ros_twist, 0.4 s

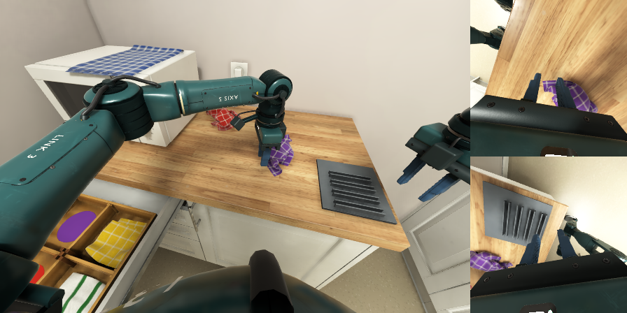R 389 -329 293, 0 0 -100, -90 -43 0, 35. L 505 -17 231, 0 1 -100, 98 21 0, 31. Base. Head 8 42. Camera 112 12 583, 73 10 -67, 14 -99 0

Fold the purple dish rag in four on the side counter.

right_twist: {linear: {x: 0.000, y: 0.000, z: 0.000}, angular: {x: 0.00, y: 0.00, z: 0.00}}
right_gripper: {position: 0.035}
left_twist: {linear: {x: 0.031, y: -0.073, z: -0.049}, angular: {x: -0.01, y: 0.00, z: 0.55}}
left_gripper: {position: 0.030}
cmd_vel: {linear: {x: 0.000, y: 0.000}, angular: {z: 0.000}}
head: {pan: 0.00, tilt: 0.00}
